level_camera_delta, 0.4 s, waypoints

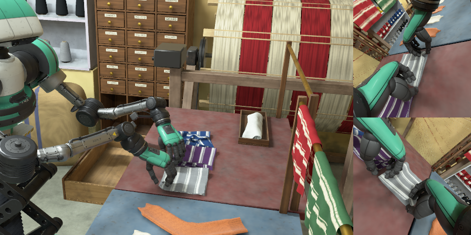R -28 687 1097, 11 99 0, 99 -11 4, 21, tips 15 29 124, 21 65 125, 4 65 125, -12 65 122, -28 67 110. L -8 686 1216, 5 100 -8, -52 9 85, 17, tips 15 -31 124, 21 -63 125, 4 -63 125, -13 -63 121, -28 -65 110. Base. Camera 1513, 1 39 92, 100 -3 0

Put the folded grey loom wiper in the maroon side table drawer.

R496503500500500499516t500492500i500508500m500508500r500509500l500508500 L500503502499500500520t500510500i500490500m500490500r500489500l501489500 B500500500
